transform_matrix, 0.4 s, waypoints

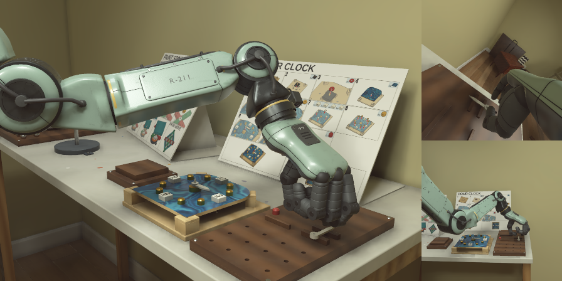R 743 -124 872, 0 0 -100, 39 -92 0, 9, tips 22 36 129, 24 77 131, 8 53 90, -13 49 79. Camera 397 -686 1164, 29 93 -24, 95 -30 0
matrix: 0.919 0.394 -0.001 0.743 0.394 -0.919 0.004 -0.124 0.001 -0.004 -1.000 0.872; gripper: 0.009; thumb: 0.022 0.036 0.129; index: 0.024 0.077 0.131; middle: 0.008 0.053 0.090; ring: -0.013 0.049 0.079

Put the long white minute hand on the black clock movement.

matrix: 0.919 0.395 0.001 0.743 0.395 -0.919 0.003 -0.123 0.002 -0.003 -1.000 0.848; index: 0.023 0.077 0.131
